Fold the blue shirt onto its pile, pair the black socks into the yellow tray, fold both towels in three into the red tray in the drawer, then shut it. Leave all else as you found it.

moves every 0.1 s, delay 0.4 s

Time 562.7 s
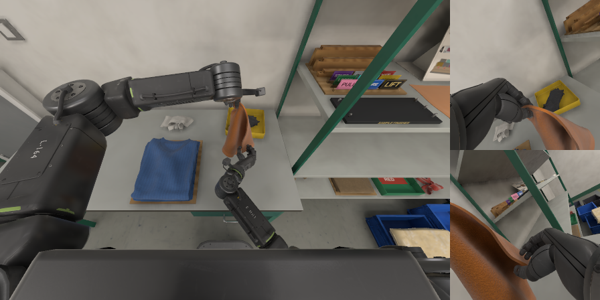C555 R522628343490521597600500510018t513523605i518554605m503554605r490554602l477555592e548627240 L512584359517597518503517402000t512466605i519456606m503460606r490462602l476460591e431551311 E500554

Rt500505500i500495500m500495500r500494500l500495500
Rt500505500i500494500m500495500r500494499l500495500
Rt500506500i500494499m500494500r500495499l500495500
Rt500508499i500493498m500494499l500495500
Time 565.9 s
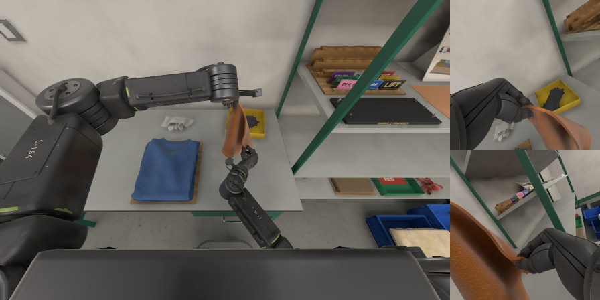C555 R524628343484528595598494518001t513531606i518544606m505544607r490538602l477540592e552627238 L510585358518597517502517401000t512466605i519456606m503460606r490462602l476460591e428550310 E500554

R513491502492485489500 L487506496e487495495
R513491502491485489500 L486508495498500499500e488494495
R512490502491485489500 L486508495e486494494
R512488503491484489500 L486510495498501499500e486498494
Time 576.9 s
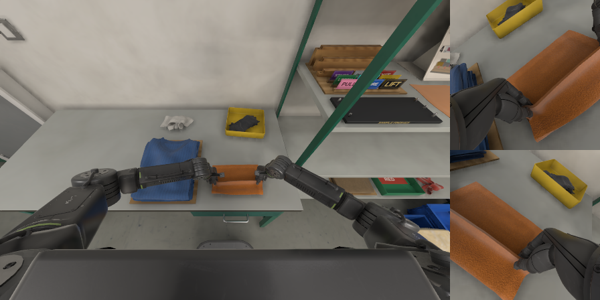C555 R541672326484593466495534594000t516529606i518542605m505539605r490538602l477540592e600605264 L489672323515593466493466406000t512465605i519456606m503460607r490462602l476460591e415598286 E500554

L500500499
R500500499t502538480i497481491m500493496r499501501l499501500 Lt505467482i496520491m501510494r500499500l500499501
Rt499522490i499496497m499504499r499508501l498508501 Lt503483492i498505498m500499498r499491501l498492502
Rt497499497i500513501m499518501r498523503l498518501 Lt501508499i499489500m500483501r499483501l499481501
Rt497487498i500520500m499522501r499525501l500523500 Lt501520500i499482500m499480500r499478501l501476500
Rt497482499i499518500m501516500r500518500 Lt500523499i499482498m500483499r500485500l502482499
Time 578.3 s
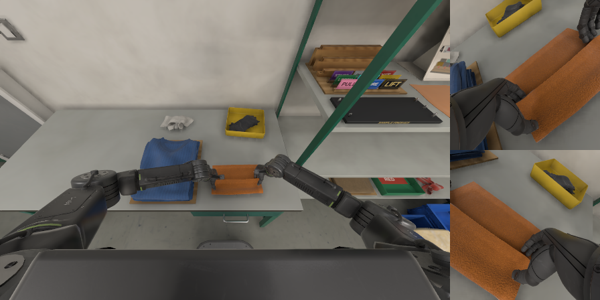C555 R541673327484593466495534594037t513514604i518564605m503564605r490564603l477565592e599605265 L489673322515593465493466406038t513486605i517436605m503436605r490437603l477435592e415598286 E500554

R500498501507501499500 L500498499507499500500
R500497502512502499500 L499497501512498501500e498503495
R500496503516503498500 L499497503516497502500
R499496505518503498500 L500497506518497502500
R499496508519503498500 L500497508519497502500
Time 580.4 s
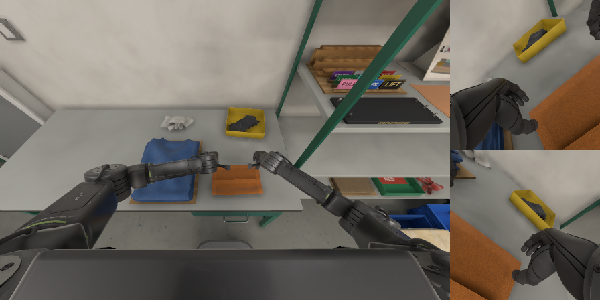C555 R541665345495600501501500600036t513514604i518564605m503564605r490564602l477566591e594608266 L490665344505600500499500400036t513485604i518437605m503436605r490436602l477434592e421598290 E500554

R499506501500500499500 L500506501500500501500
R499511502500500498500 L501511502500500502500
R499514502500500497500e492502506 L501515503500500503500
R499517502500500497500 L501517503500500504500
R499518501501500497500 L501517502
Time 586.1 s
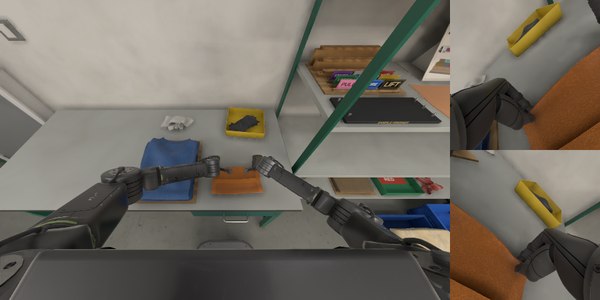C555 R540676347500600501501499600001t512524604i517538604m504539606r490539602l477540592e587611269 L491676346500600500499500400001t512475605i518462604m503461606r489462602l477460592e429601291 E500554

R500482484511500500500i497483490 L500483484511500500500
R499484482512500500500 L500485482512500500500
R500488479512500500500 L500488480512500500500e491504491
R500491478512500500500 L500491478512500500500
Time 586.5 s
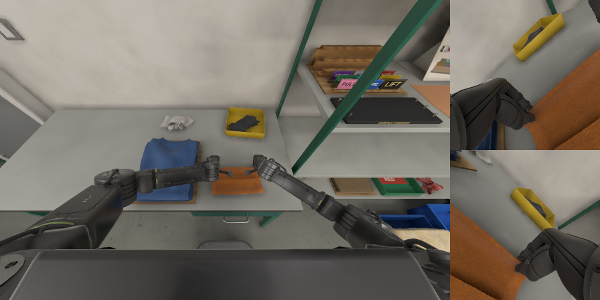C555 R540671345500600509501491600001t512525604i517538604m504540606r490539602l477540592e591611264 L490671344500600509499509400001t512474605i518461604m503461606r489462602l477460592e425601288 E500554

R500496477513500500500e507503474 L500496476513500500500
R500500476514500500500 L499500476513500500500e497515481
R499503475514500500500 L500503475514500500500e498520475
R499505475514500500500 L500505476514500500500e500522470
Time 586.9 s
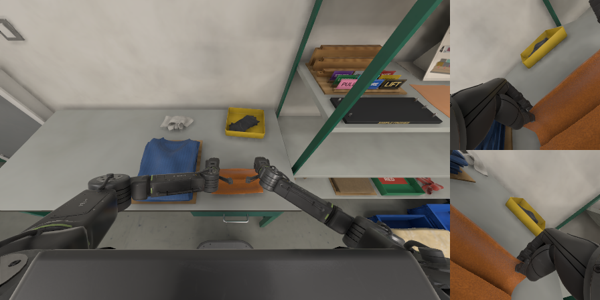C555 R540666340500598521501479598001t512525604i518538604m504540606r489539603l477540592e594612257 L490666339500598521499521402001t513474605i518461604m503461606r489462602l477460592e422603285 E500554

R500508476515500500500 L500507476515500500500e502523467
R500510478515500500500 L500510478515500500500e504522467
R500510482514500500500 L499510482514500500500e506518471
R499509486511500500500 L499509486511500500500e506514478
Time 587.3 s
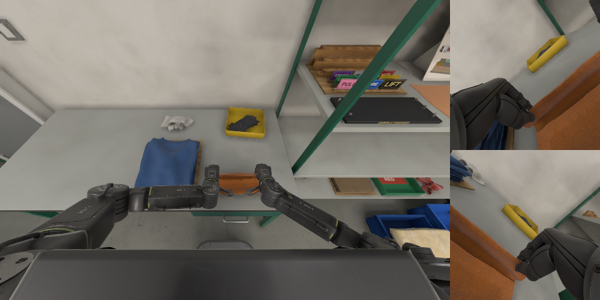C555 R540665332500593537501463593001t512526604i518538604m504541607r489539603l477540592e596613248 L490666331500593537499537407001t513474605i518461605m503461606r489462602l477460592e420607280 E500554

R499506491507500500500 L499506491508500500500
hold
L500501498
hold
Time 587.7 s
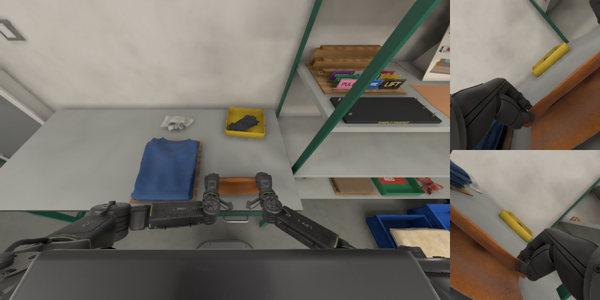C555 R541668326500585552501448585001t512526604i518538604m504541607r489539603l477540592e594615239 L490668325500586552499552414001t513474605i518460605m503460606r489462602l477460592e421614270 E500554

hold
R500500499499500500500 L500500498498500500500
R500500498497500500500 L500500498496500500500e499502495
R500500497494500500500 L500501498493500500500e498502493
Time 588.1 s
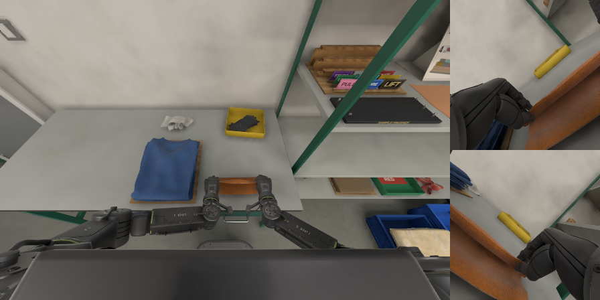C555 R540670325500583556501444583001t512526604i518539604m504541607r489539603l477540592e593616236 L490670324500583556499556417001t513474605i518460605m503460606r489462602l477460592e422616266 E500554

R500501496492500500500 L500501497492500500500
R500501496490500500500 L499501496491500500500e498502493
R500501496489500500500 L500501496490500500500e498502493
R500501496489500500500 L499502496490500500500e498502493
R500501496490500499500 L500502496490500500500e499502495
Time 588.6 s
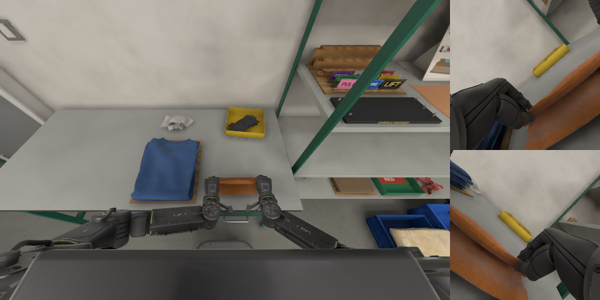C555 R540670324500585553501447585001t512526604i518539604m504541607r489539603l477540592e594616236 L491670323500585553499553415001t513474605i518460605m503460606r489462602l477460592e421616265 E500554

R500501496491500500500 L500501497492500500500e499501497
R499501496493500500500 L500500498493500500500
L500500498
hold
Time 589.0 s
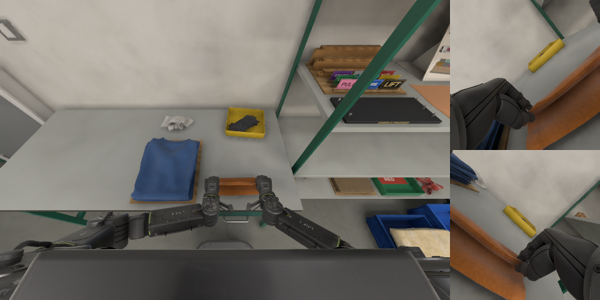C555 R540671323500590543501457590001t512526604i518538604m504541607r489539603l477540592e595615238 L491671322500591542499542409001t513474605i518460605m503460606r489462602l477460592e421617263 E500554

R500500499
hold
hold
Rt504530486i498486492m500491494r500501500l499502501 Lt504468485i497515492m501508495r500498500l499498500
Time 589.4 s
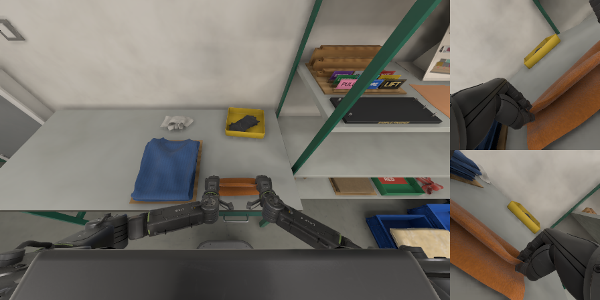C555 R540671322500594535501465594001t512525604i518538604m504541607r489539603l477540592e596614240 L491671321500594535499535406001t513474605i518461605m503460606r489462602l477460592e420617262 E500554

Rt502515495i500503500m499503498r500506500l498509501 Lt502484494i499500499m500494500r499491501l497489501
Rt501497500i501520503m498516500r499520500l499522501 Lt500504499i500482501m500480501r499477502l498480501
Rt500489501i500525502m498518500r500521500l500523500 Lt500511500i500478501m499477501r500480500l500479500
Rt500485501i499521499m499516499r501515500l502516499 Lt500516501i499481500m500482498
Rt500489501m500511499r501508499 Lt500511501i499488500m500491498r501493499l501493499
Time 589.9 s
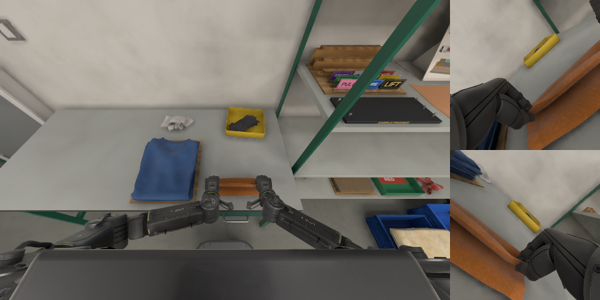C555 R540671322500594534501466594001t513526604i518539604m506541606r489540603l476541592e596614240 L491671321500594534499534406001t513474605i518461605m504460606r489461602l477459592e420617262 E500554

Rt500496500i500503499r500504499l501503499 Lt500504500m500498498r500495500l501496499
Rm500503500 Li500498500r500496500
hold
hold
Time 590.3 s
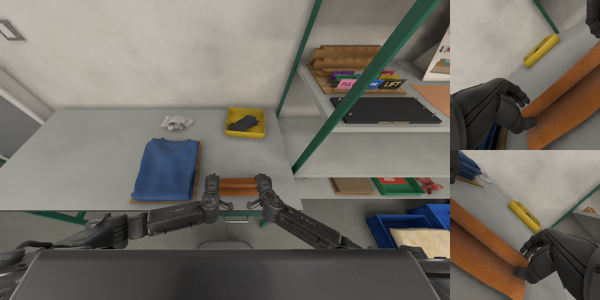C555 R540671322500594534501466594028t513519605i518561606m504558606r489560603l476563593e596614240 L491671321500594534499534406029t513481604i518441606m503438607r489441603l476439592e420617262 E500554

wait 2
R500499499498499500500 L499500499498500500500
R500499498495499500500 L499499498495500500500
R500499496492500500500 L500499497492500500500
R499500494489500500500 L500499495489500500500
R499500493488500500500 L500500493488500500500
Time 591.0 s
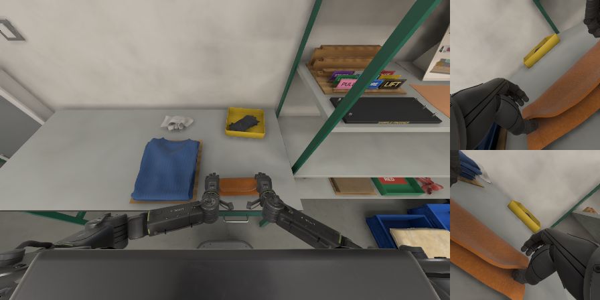C555 R540671322500594534501466594037t513515605i518564605m504564605r489564602l477566592e596614240 L491671321500594534499534406037t513485604i517436606m503436605r489436602l477435591e420617262 E500554

R499499492487500500500 L500499492487500500500
R500499490487500500500 L500499491488500500500
R500499489488500500500 L500499489488500500500
R500499487490500500500 L499500487490500500500
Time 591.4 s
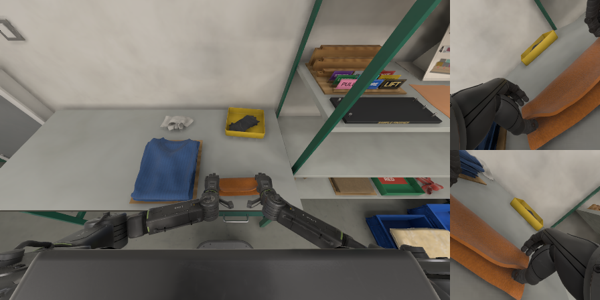C555 R540671321500596527501473596037t513515605i518564605m504564605r489564602l477566592e598613241 L491671320500596527499527404037t513485604i517436606m503436605r489436602l477435591e420617263 E500554

R500499484491500500500 L500499484491500500500
R499499483492500500500 L500499483492500500500
R500499482493500499500 L500499483493500500500e497499500
R500497484495500500500 L500497484495500500500
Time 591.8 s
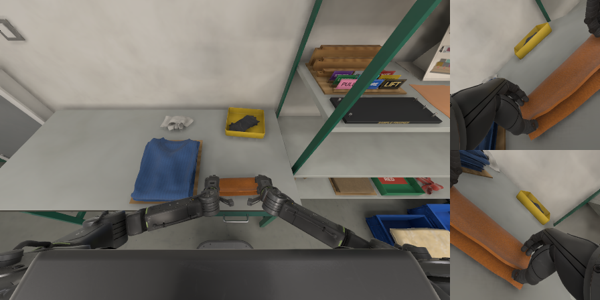C555 R540671317500599513501487599037t513515605i518564605m504564605r489564602l477566592e599612244 L491672317500599512499512401037t513485604i517436606m503436605r489436602l477435591e420616264 E500554

R500495485497500500500 L499495486497500500500
R500490487 L499490488
R499486489 L500486489e499504488
R499484491 L503483491500501499500e507513470
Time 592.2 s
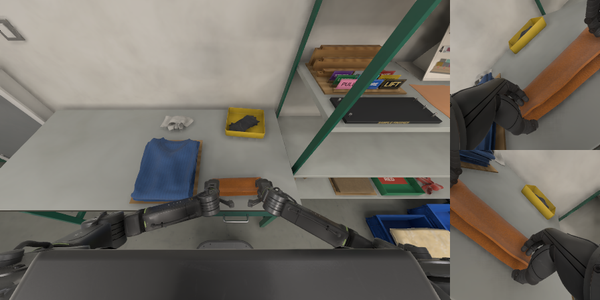C555 R540671313500600504501496600037t513515605i518564605m504564605r489564602l477566592e600611244 L491671312500600504499504400037t513485604i517436606m503436605r489436602l477435591e419616263 E500554

R500483493 L501483493500500500500e515520453
R500484494 L499484495e520520449
R500483495 L498484496e522516453
R499483496 L498484497e523513459
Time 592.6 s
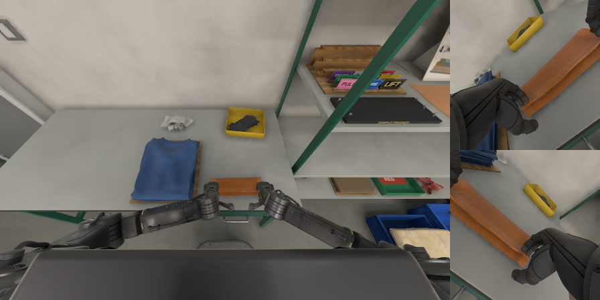C555 R540669308500600500501500600037t513515605i518564605m504564605r489564602l477566592e602609242 L490669308500600500499500400037t513485604i517436606m503436605r489436602l477435591e418616262 E500554

R500483497 L498484497e525511462
R500483498 L499483498e528509464
R500483498 L499483498e529507467
R499485498 L499485498e526504473
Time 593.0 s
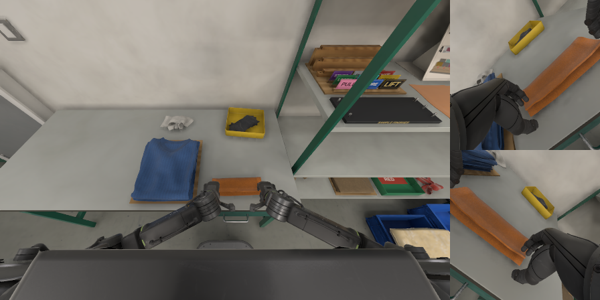C555 R540664306500600500501500600037t513515605i518564605m504564605r489564602l477566592e604608242 L491664306500600499499499400037t513485604i517436606m503436605r489436602l477435591e423622247 E500554

R499488499 L498489498e521503480
R499492499 L499493499e513501488
hold
hold
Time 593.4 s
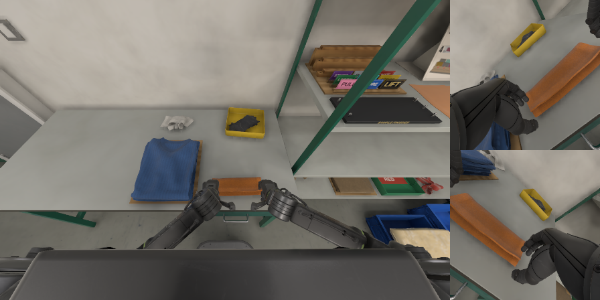C555 R540658305500600500501500600037t513515605i518564605m504564605r489564602l477566592e605607242 L491658305500600500499500400037t513485604i517436606m503436605r489436602l477435591e432626235 E500554

L499499499
hold
hold
hold
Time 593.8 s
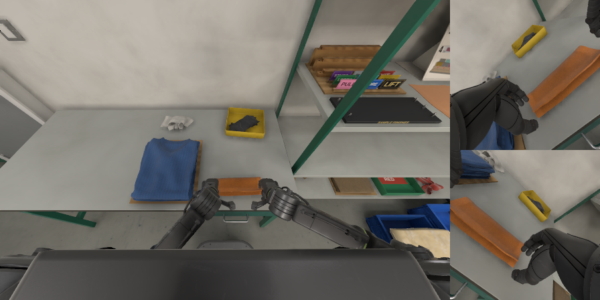C555 R540655305500600500501500600037t513515605i518564605m504564605r489564602l477566592e606606243 L491655305500600500499500400037t513485604i517436606m503436605r489436602l477435591e437626230 E500554

R498498507501500500500 L497498508500501499500
R497496517503500500500 L495497517500502498500
R494493530505500501500 L492494530500503498500
R492490539506500502500e490505522 L490491540500505497500
R491488544507500502500 L488487545500506497500
R491485545508500502500 L488485546500506496500
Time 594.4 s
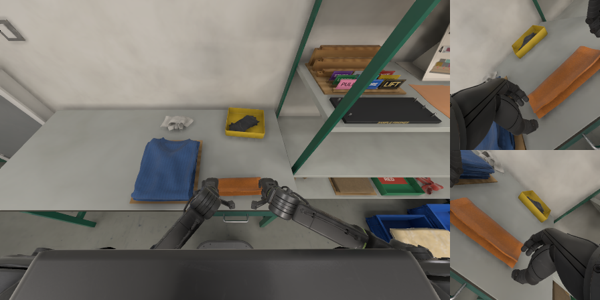C555 R540654306500600501501499600037t513515605i518564605m504564605r489564602l477566592e606606243 L490654307500600500499500400037t513485604i517436606m503436605r489436602l477435591e437626230 E500554

R492483543508500502500 L488483544500506496500
R491481540508500503500 L489481541500506496500
R492480537506501503500 L490479538501504496500
R492479535505501502500 L491478535501502497500
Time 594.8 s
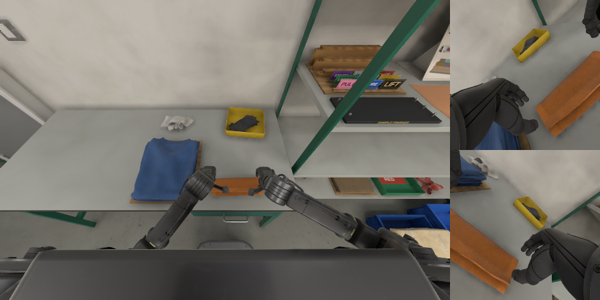C555 R538651319498600507501493600037t513515605i518564605m504564605r489564602l477566592e602608249 L487651319503600499493499400037t513485604i517436606m503436605r489436602l477435591e436626239 E500554

R492477533502501502500 L492476534502500498500
R492474532500501502500 L493474532502499498500e498490532
R492471531499502502500 L493472531502498498500e484482540
R492469530499502502500 L493470530502497499500e470473546
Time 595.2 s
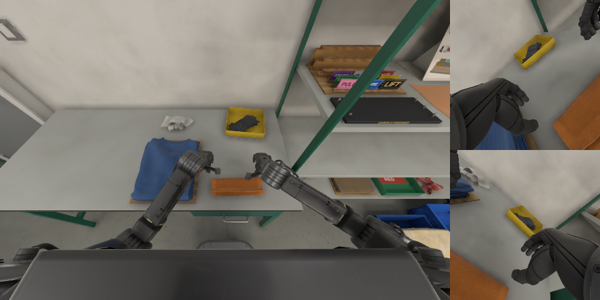C555 R535645333495599515502485599037t513515605i518564605m504564605r489564602l477566592e598609256 L484645333508600499487500401037t513485604i517436606m503436605r489436602l477435591e434624252 E500554

R491467529499502502500 L492467529502496499500e463465549
R491464529499502502500 L492464529502496499500e466460547
R492461528499501502500e486485533 L492462527502497498500e470458544
R492459526499501502500e495473539 L493460526502497498500e475457540
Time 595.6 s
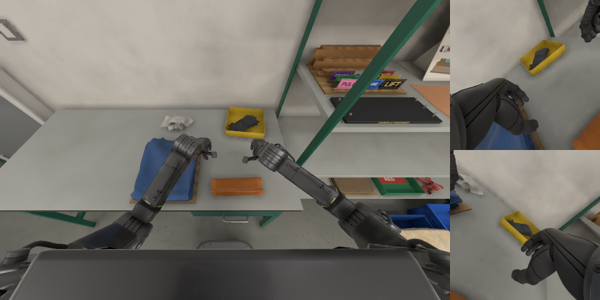C555 R532637344493599515504485599037t513515605i518564605m504564605r489564602l477566592e593609265 L482637345510600500488502401037t513485604i517436606m503436605r489436602l477435591e433621262 E500554

R492457525498501502500e505456544 L493458524502497498500e479455537
R492455524498502502500e510444546 L494455523502497498500e483454535
R494452522498502502500e510438542 L495452522502497499500e485451532
R494451520499502502500e506439537 L495450520502497499500e488451530
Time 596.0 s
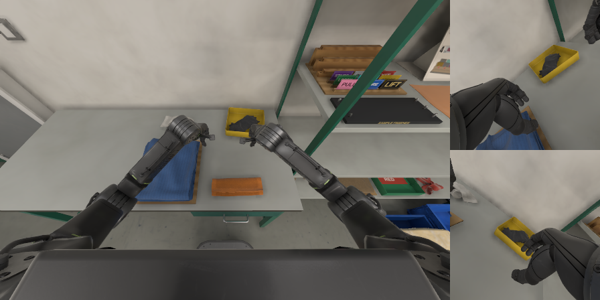C555 R530625354491599514506487599037t513515605i518564605m504564605r489564602l477566592e589606275 L480625354511599503492504400037t513485604i517436606m503436605r489436602l477435591e422609278 E500554

R494448518499502502500e503440531 L496448518502497499500e490449527
R493448516499502502500e499443526 L496448516501497498500e492450523
R494453513498502502500e497451520 L497454513501497498500e495456518
R496462509e496462514 L498463509501498499500e498465513
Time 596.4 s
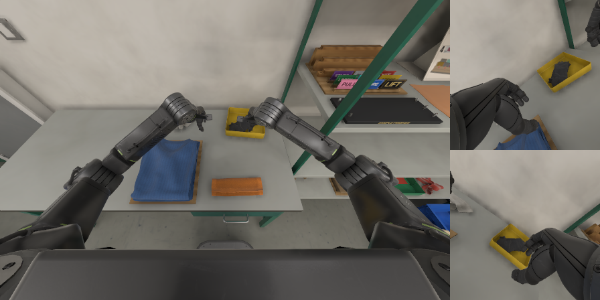C555 R527610362489599512508489599037t513515605i518564605m504564605r489564602l477566592e591590290 L478610363512599506496506400037t513485604i517436606m503436605r489436602l477435591e415593290 E500554

R497476504e497477508 L499477504e499479507
R499488501 L500488501e500489504
hold
hold
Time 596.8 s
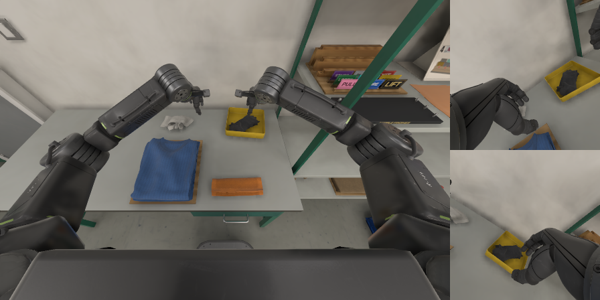C555 R525594368488599510511491599037t513515605i518564605m504564605r489564602l477566592e591570299 L477594368514599508500508400037t513485604i517436606m503436605r489436602l477435591e412577298 E500554

hold
B500501500
B502506500
B506514500
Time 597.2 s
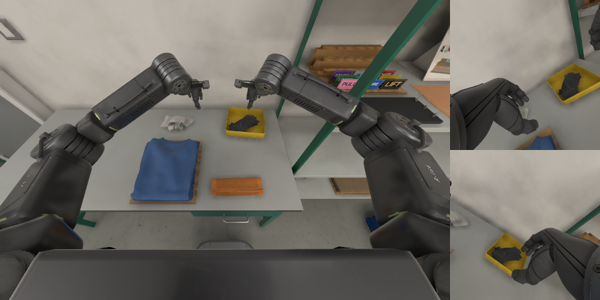C555 R524589369487599510511492599037t513515605i518564605m504564605r489564602l477566592e591564301 L477590369513599508500508400037t513485604i517436606m503436605r489436602l477435591e412571300 E500554

B510525500
B513535500
B516544500
B519551500
B521557499
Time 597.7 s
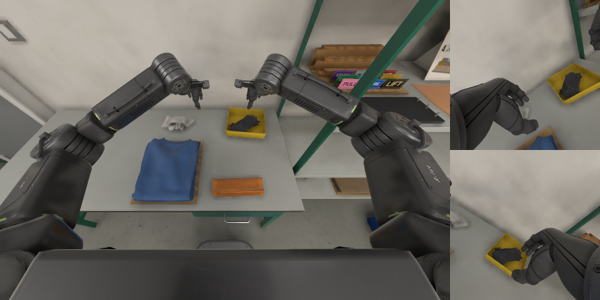C555 R524589369487599510511491599037t513515605i518564605m504564605r489564602l477566592e589564302 L477589369513599508500508400037t513485604i517436606m503436605r489436602l477435591e409571301 E500554

B522560499
B523562500
B524563500
B523562499
